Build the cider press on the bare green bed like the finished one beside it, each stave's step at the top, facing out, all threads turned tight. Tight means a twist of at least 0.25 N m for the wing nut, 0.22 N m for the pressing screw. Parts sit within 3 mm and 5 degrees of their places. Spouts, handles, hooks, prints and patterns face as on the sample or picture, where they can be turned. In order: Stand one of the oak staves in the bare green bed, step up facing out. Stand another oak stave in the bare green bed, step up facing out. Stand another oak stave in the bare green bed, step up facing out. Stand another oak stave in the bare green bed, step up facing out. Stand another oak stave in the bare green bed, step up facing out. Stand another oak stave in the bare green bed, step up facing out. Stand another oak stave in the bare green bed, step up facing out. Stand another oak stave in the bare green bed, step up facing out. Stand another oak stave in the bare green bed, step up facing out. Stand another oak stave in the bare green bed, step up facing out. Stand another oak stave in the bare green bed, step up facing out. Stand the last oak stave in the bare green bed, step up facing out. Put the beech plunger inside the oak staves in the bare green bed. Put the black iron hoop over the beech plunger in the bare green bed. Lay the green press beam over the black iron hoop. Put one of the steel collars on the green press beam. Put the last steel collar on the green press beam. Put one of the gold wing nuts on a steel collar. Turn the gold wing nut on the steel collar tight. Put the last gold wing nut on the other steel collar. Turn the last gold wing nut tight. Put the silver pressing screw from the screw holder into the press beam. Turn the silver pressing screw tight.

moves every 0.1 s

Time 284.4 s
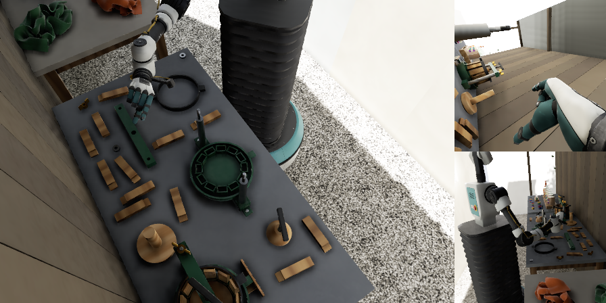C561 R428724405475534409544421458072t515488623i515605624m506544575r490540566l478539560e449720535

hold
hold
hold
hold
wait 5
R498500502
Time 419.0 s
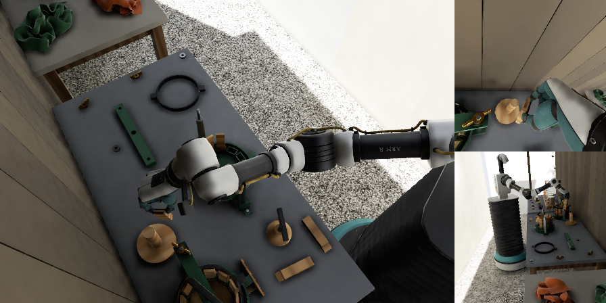C561 R455705324499599485400499500013t515527624i515565625m507545562r490542556l478542551e553686355

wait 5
R503498501
hold
hold
R502497500
hold
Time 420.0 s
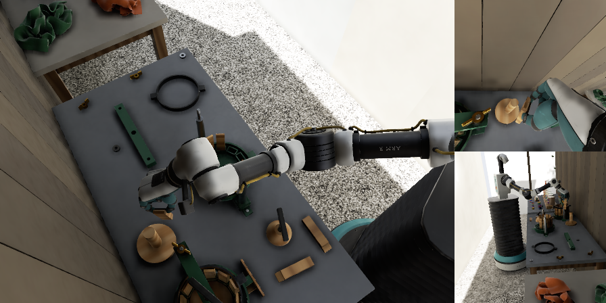C561 R456705324499599486400499500013t515527624i515565625m507545562r490542556l478542551e553686356

B498502496
B491507484
B482514466
B473522450
B466528437
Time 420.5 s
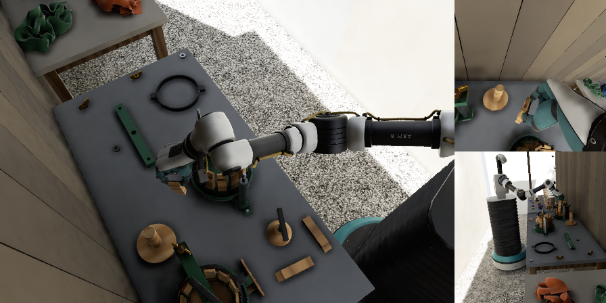C561 R467705348497599486401499510013t515527624i515565625m507545562r490542556l478542551e565686368

B462531430
B462531429
B464530433
B470526443
B478519458
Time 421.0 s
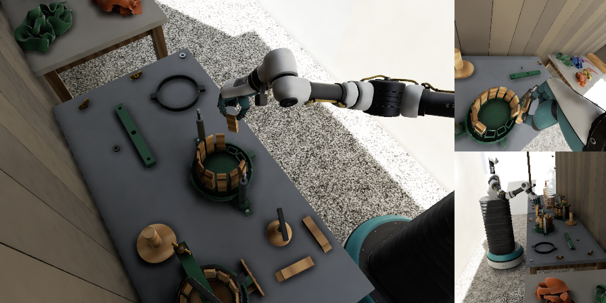C561 R504704397494599487405498532013t515527624i515565625m507545562r490542556l478542551e602686394

B487511474
hold
hold
hold
hold
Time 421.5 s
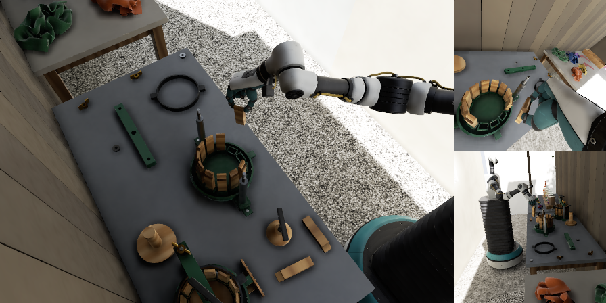C561 R507706403494599487406499535013t515527624i515565625m507545562r490542556l478542551e609686397

hold
hold
hold
hold
hold
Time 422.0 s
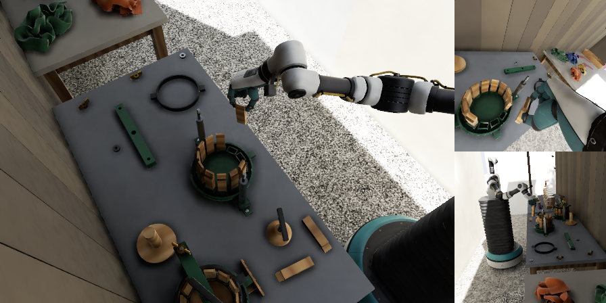C561 R507705403494599487406499535013t515527624i515565625m507545562r490542556l478542551e610686397

R501500500
R502507499e499508500
R503516499e499517502
R503522499e499524503
R501518500e499521504
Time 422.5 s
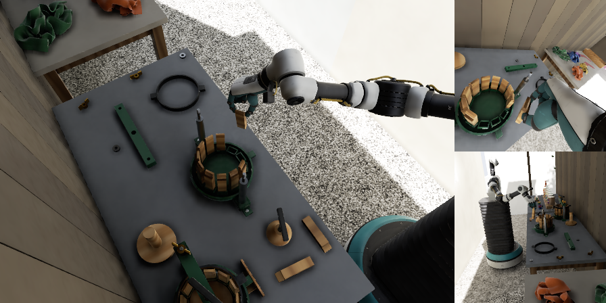C561 R507712402494599487406499535013t515527624i515565625m507545562r490542556l478542551e610692398

R501510500e499514503
R502501500
hold
hold
hold
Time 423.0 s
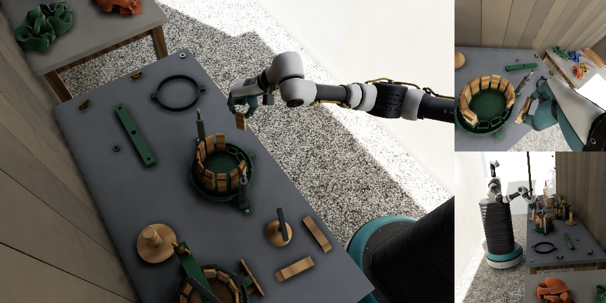C561 R507714403493599487406498535013t515527624i515565625m507545562r490542556l478542551e610695400

hold
R499505498498501501500
R496512497496502502500
R494519496492505503500
R492523495488507505500
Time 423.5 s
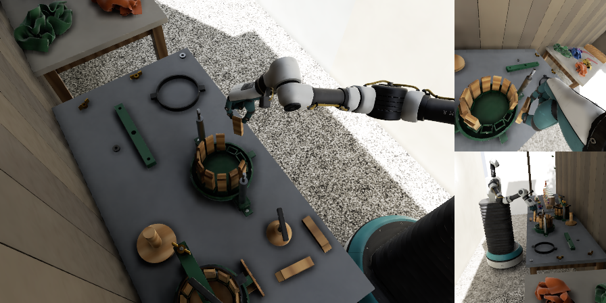C561 R505719401490598480408499539013t515527624i515565625m507545562r490542556l478542551e610696399

R493528494488507505500
R494532494491505505500
R497527495495503503500
R499518496
R500510497
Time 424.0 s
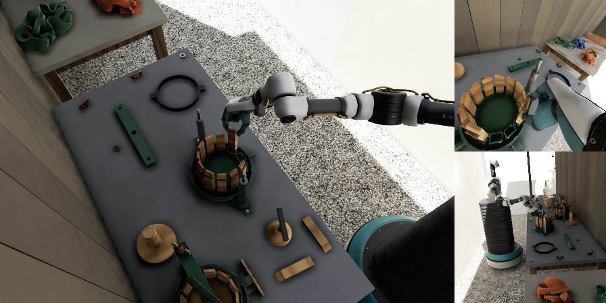C561 R502732399484594470411499545013t515527624i515565625m507545562r490542556l478542551e612701398

R501505498
R501501499
hold
hold
hold
